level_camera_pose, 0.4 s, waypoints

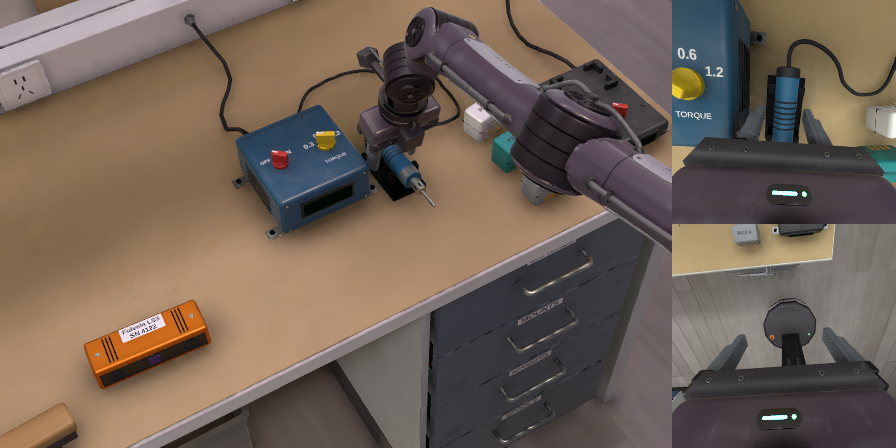R 431 769 825, 0 100 0, 88 0 48, 110. L 25 1052 1002, -11 97 21, 88 0 48, 54. Camera 1095, -4 77 64, 100 6 0
R608692456500600500588500548110 L506763500489597521588500548054

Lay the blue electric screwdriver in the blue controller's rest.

L506758500
